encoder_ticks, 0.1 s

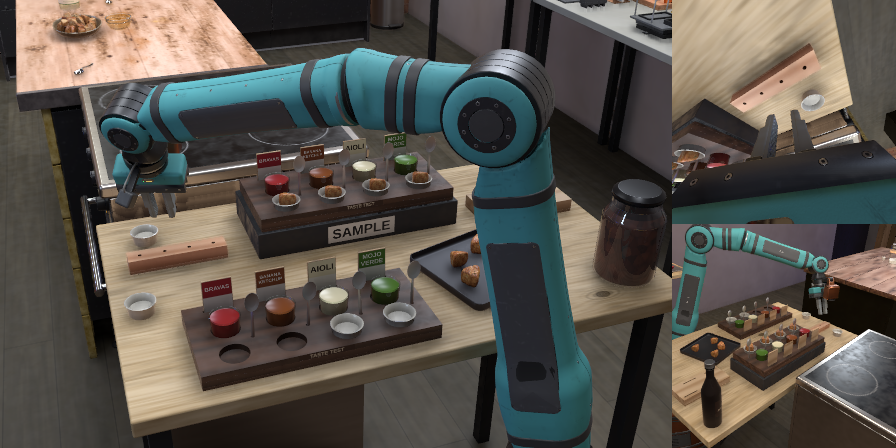R joints -42 8 97 -24 68 76, 639 410 918, 36 -18 -91, 44 90 0, 20. Camera -599 651 1587, 79 -36 -50, -42 -91 0
1568,2137,3153,1773,2817,2913,20

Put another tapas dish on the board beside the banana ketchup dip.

1570,2139,3144,1776,2820,2908,19
